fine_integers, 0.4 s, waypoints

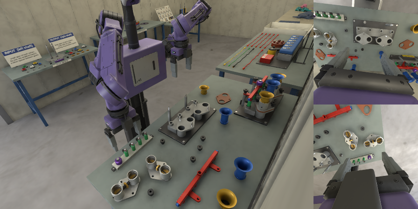R 460 -371 315, 0 0 -100, 0 -100 0, 94. L 357 51 388, 0 0 -100, 0 100 0, 94. Base. Camera 893 -558 781, -63 50 -59, 67 73 -10
46013,-37139,31484,-31414,-5,26,9400,35657,5142,38849,-25,31415,-11,9400,0,0,0

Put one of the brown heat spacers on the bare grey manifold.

45916,-37134,31536,-31420,-3,5,9400,35559,5148,38887,-30,31403,-8,9400,10,0,2200
